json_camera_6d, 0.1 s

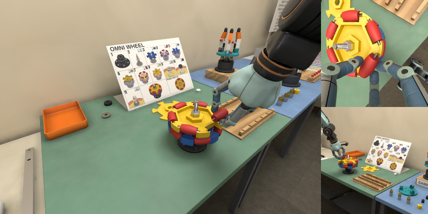R 165 26 393, -19 61 77, 57 71 -42, 22, tips 0 -31 149, 10 6 147, -12 6 148. Base. Camera 376, -2 -86 -51
{"arm": {"position": [0.165, 0.026, 0.393], "rotation": [0.797, -0.361, 0.484, 0.573, 0.707, -0.415], "gripper": 0.022, "thumb": [0.000, -0.031, 0.149], "index": [0.010, 0.006, 0.147], "middle": [-0.012, 0.006, 0.148]}, "base": [0.000, 0.000, 0.000]}

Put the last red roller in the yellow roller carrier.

{"arm": {"position": [0.157, 0.042, 0.397], "rotation": [0.821, -0.318, 0.474, 0.531, 0.729, -0.431], "gripper": 0.007, "thumb": [0.000, -0.028, 0.148], "index": [0.008, 0.003, 0.145], "middle": [-0.011, 0.005, 0.147]}, "base": [0.000, 0.000, 0.000]}
